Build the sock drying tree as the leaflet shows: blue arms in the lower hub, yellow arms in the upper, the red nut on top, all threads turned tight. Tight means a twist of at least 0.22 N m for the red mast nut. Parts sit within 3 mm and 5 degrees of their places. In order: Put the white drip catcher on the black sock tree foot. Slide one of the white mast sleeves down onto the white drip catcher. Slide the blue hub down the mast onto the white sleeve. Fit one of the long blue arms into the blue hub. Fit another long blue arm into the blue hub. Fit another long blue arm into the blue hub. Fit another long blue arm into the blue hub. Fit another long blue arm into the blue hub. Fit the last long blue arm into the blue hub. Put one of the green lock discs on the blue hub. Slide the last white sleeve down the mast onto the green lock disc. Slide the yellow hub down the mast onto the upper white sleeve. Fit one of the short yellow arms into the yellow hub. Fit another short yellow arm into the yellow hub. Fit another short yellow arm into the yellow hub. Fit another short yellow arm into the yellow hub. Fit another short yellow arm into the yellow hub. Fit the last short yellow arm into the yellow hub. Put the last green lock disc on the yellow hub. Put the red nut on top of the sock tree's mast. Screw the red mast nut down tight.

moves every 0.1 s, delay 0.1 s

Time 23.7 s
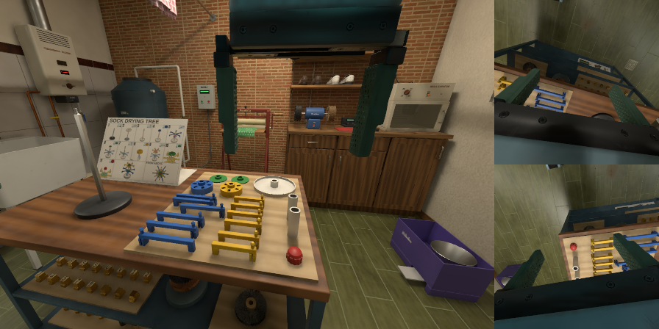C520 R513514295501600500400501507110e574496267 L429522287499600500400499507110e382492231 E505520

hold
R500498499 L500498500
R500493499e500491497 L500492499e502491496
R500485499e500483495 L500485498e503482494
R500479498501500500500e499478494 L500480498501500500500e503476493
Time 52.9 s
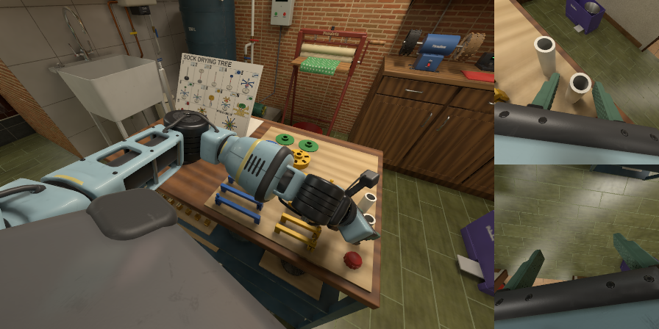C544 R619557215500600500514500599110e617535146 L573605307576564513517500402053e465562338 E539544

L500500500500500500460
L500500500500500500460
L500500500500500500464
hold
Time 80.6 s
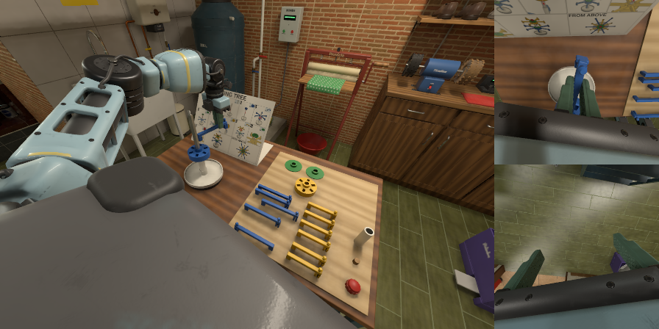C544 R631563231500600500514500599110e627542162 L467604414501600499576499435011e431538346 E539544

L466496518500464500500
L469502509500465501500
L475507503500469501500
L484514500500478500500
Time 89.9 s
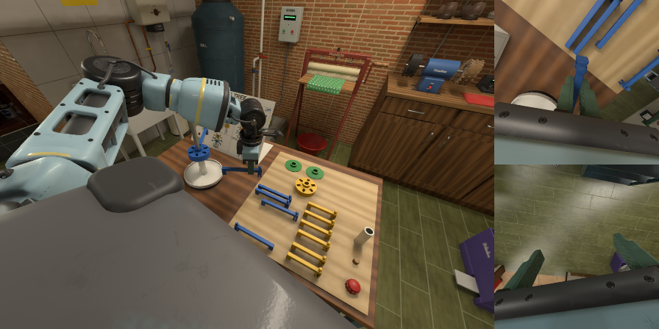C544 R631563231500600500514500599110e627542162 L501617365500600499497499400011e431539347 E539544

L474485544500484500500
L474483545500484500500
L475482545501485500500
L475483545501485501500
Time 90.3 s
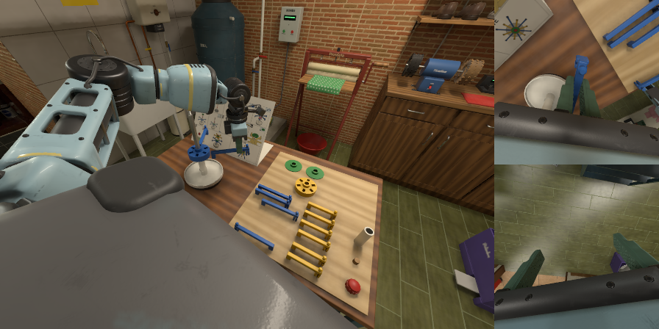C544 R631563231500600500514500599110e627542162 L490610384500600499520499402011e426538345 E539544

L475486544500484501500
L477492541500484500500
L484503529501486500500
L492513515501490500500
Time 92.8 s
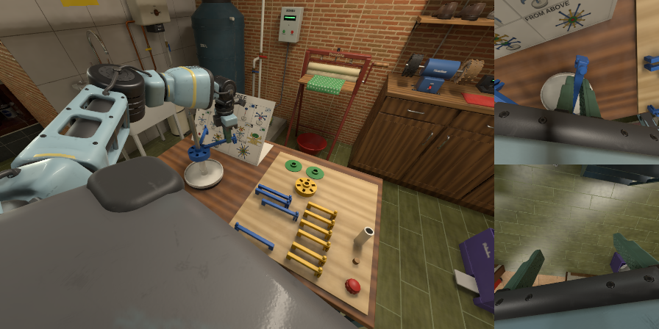C544 R631563231500600500514500599110e627542162 L478616405500600500549500413011e431543347 E539544

hold
hold
hold
L500498500
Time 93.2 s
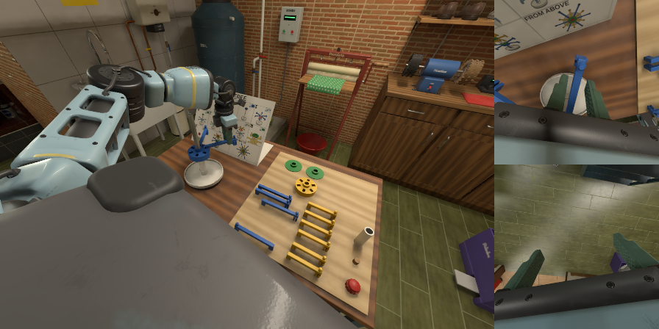C544 R631563231500600500514500599110e627542162 L478617404500600500549500413028e430543347 E539544

L500488500
L500476499500498500500
L502470492500487500500
L505473482499474500500
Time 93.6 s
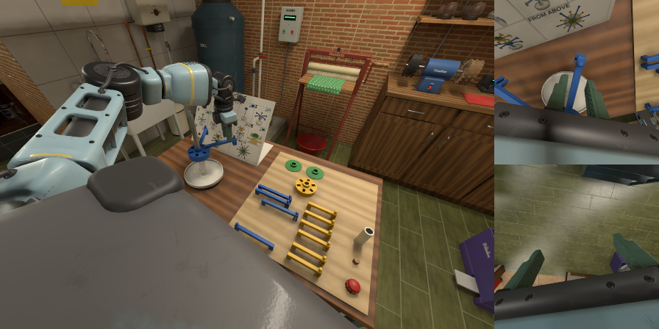C544 R631563231500600500514500599110e627542162 L478611404501600500550500414028e429541346 E539544

L509490468499467500500e484489494
L511509456499466501500e483494494
L513519450499466501500
L514520449499466500500
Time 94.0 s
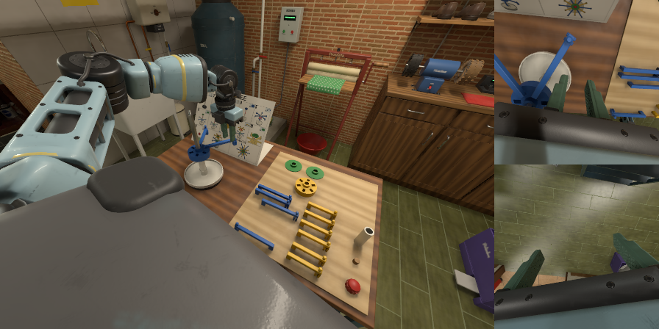C544 R631563231500600500514500599110e627542162 L481607392500600500582500443028e423536344 E539544

L513521448499466500500e490509498
L513520448499466500500e493510499
L513520449499466500500e500508501
L514519449499466500500e505503502
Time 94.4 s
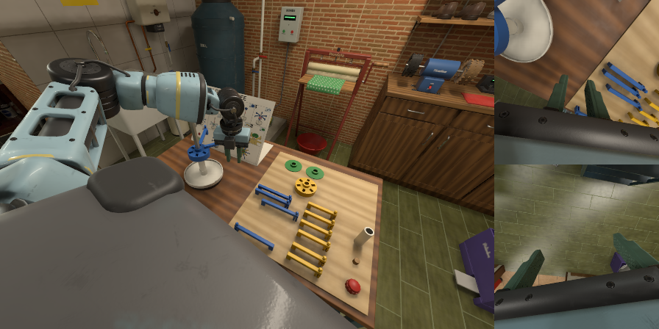C544 R631563231500600500514500599110e627542162 L488616369500600500599500490028e418539343 E539544

L514521448499466500500e510503504
L514520449499467500500
L513521449499467500500
L513520449500468500500
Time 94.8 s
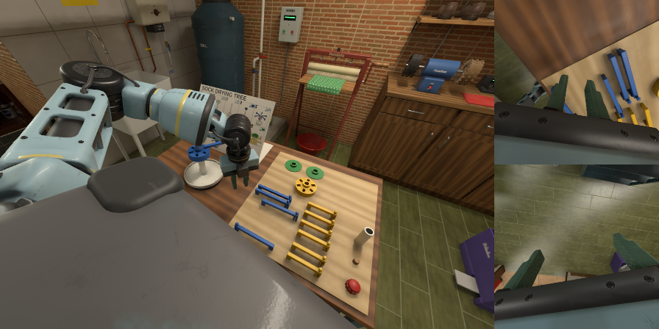C544 R631563231500600500514500599110e627542162 L494624347500600500592500538028e422541344 E539544

L513521450500468500500
L512520453499468500500e525521506
L509514468499478500500e513528503
L505507484499489500500e501530500
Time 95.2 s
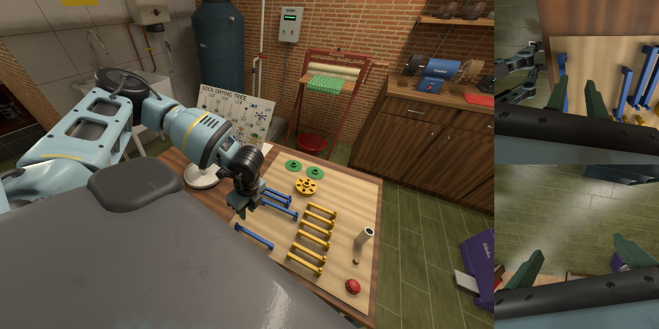C544 R631563231500600500514500599110e627542162 L500633326500600500565500576028e433546347 E539544

L502503493500494500500e493529498
L502503493500496500500e492536495
L505503492500497499500e492545491
L503503493500496499500e490551487
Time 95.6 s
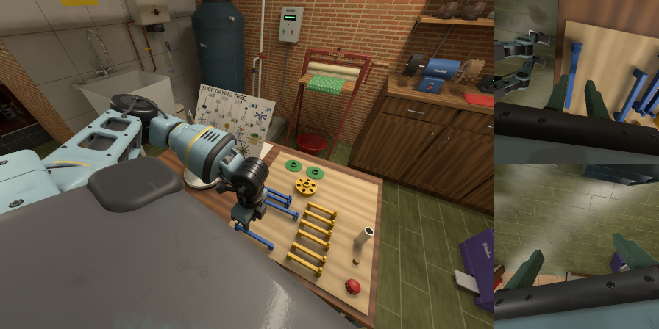C544 R631563231500600500514500599110e627542162 L502635321500600500555500584028e432560347 E539544

L498503497500495500500e489544486
L497502500e493524491
L499500501500499500500
hold
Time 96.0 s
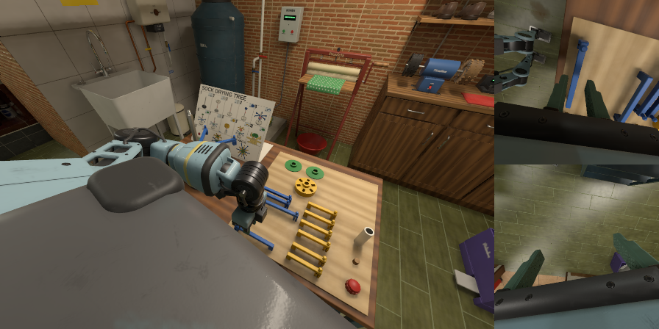C544 R631563231500600500514500599110e627542162 L502636319500600500550500587028e428577341 E539544

hold
L502513498
L504525497
L505528496
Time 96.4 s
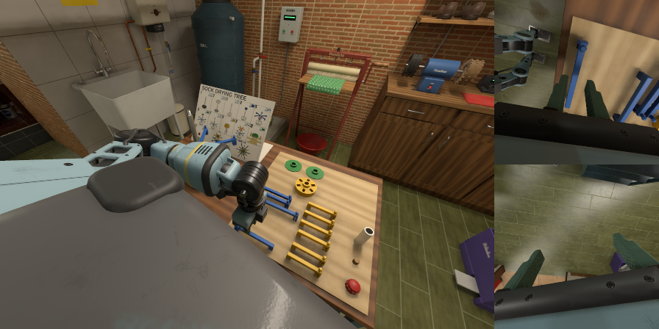C544 R631563231500600500514500599110e627542162 L502638319500600500550500587028e428578341 E539544

L505523498
L503514498
L500505499
hold
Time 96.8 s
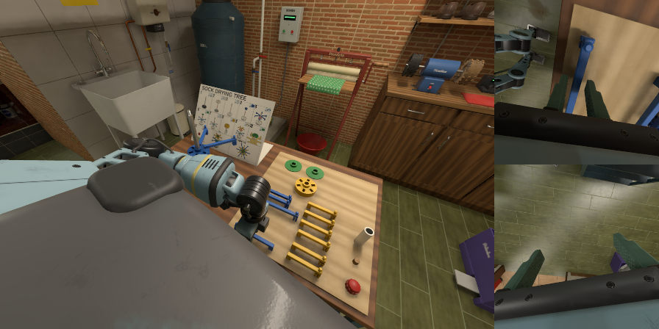C544 R631563231500600500514500599110e627542162 L504647318500600500550500587028e431583340 E539544

L500500500500500500472
hold
hold
hold
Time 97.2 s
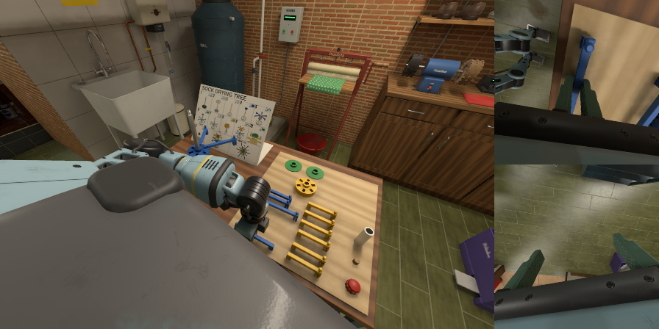C544 R631563231500600500514500599110e627542162 L504648318500600500550500587011e431583340 E539544

hold
hold
L500488500
L499475501
L494463505
